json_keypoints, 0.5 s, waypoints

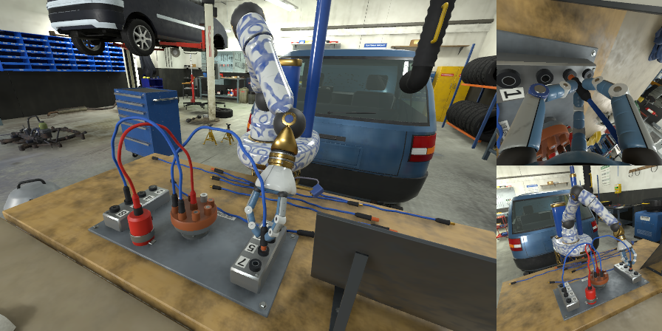R 588 198 104, 51 1 -86, 82 -31 48, 11, tips 0 -12 144, 13 6 145, -14 7 145. Base. Camera 965 318 432, -84 -37 -39, -42 91 3
{"arm": {"points": [527.3, 196.8, 206.9, 575.4, 203.1, 96.0, 601.2, 193.5, 111.1], "thumb": [0.0, -11.6, 143.9], "index": [12.9, 6.4, 144.9], "middle": [-13.6, 6.7, 145.1]}, "base": [0.0, 0.0, 0.000]}

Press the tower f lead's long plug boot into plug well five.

{"arm": {"points": [527.5, 197.7, 193.9, 580.4, 201.1, 85.7, 597.3, 194.8, 95.7], "thumb": [-1.0, -7.9, 142.2], "index": [-3.2, 1.0, 136.0], "middle": [6.0, 0.9, 134.1]}, "base": [0.5, 0.1, 0.000]}
